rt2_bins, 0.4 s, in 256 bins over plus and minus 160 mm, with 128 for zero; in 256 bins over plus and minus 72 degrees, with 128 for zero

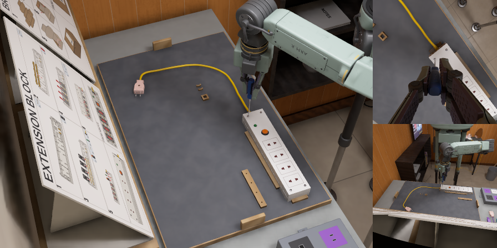R 570 1 158, -4 -5 -100, -81 59 0, 14. Base. Camera 972 861 1124, -17 -63 -76, -96 28 -2

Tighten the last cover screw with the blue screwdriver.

0 129 128 128 128 128 219 244 128 128 128
